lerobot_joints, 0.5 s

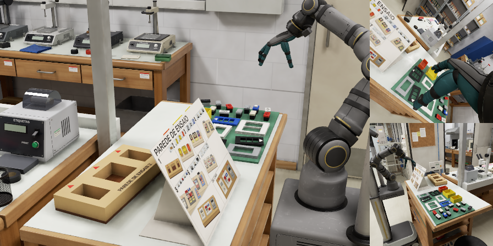R joints -31 -40 -63 87 -14 80 -37, 255 -287 361, 0 0 -100, 100 0 0, 81, tips 13 -10 103, 18 89 104, 3 90 105. Torso joints 586. Base. Camera 33 1301 793, 30 -88 -38, -95 -32 0
{"j1.pos": -31.1, "j2.pos": -39.9, "j3.pos": -62.7, "j4.pos": 86.9, "j5.pos": -14.4, "j6.pos": 80.1, "j7.pos": -37.2, "grip.pos": 100, "thumb_x.pos": 12.6, "thumb_y.pos": -10.3, "thumb_z.pos": 103.3, "index_x.pos": 17.8, "index_y.pos": 89.0, "index_z.pos": 104.3, "middle_x.pos": 3.4, "middle_y.pos": 89.6, "middle_z.pos": 105.3, "t1.pos": 586.4, "forward.pos": 0.0, "left.pos": 0.0, "turn_left.pos": 0.0}

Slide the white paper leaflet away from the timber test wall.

{"j1.pos": -31.2, "j2.pos": -39.9, "j3.pos": -62.9, "j4.pos": 86.8, "j5.pos": -14.4, "j6.pos": 80.1, "j7.pos": -37.3, "grip.pos": 100, "thumb_x.pos": 12.6, "thumb_y.pos": -10.3, "thumb_z.pos": 103.3, "index_x.pos": 17.8, "index_y.pos": 89.0, "index_z.pos": 104.3, "middle_x.pos": 3.4, "middle_y.pos": 89.6, "middle_z.pos": 105.3, "t1.pos": 586.4, "forward.pos": 9.8, "left.pos": 27.8, "turn_left.pos": -0.5}
